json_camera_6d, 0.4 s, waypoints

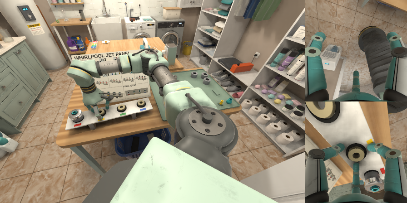R -274 53 626, 0 71 71, -66 53 -53, 61, tips 0 -39 146, 33 19 146, -33 19 146. L -439 154 262, 0 71 71, 51 -61 61, 142, tips 0 82 147, 71 -41 147, -71 -41 147. Base. Head -59 45. Camera 557, 0 -71 -71
{"right": {"position": [-0.274, 0.053, 0.626], "rotation": [0.750, 0.468, -0.467, -0.661, 0.531, -0.530], "gripper": 0.061, "thumb": [0.000, -0.039, 0.146], "index": [0.033, 0.019, 0.146], "middle": [-0.033, 0.019, 0.146]}, "left": {"position": [-0.439, 0.154, 0.262], "rotation": [-0.860, -0.363, 0.359, 0.511, -0.607, 0.608], "gripper": 0.142, "thumb": [0.000, 0.082, 0.147], "index": [0.071, -0.041, 0.147], "middle": [-0.071, -0.041, 0.147]}, "base": [0.000, 0.000, 0.000], "head": [-1.034, 0.785]}

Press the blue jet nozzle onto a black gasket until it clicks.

{"right": {"position": [-0.266, 0.035, 0.611], "rotation": [0.756, 0.462, -0.464, -0.654, 0.535, -0.534], "gripper": 0.036, "thumb": [0.000, -0.025, 0.147], "index": [0.022, 0.013, 0.146], "middle": [-0.022, 0.013, 0.146]}, "left": {"position": [-0.439, 0.154, 0.262], "rotation": [-0.860, -0.364, 0.359, 0.511, -0.608, 0.608], "gripper": 0.142, "thumb": [0.000, 0.082, 0.147], "index": [0.071, -0.041, 0.147], "middle": [-0.071, -0.041, 0.147]}, "base": [0.000, 0.000, 0.000], "head": [-1.033, 0.785]}
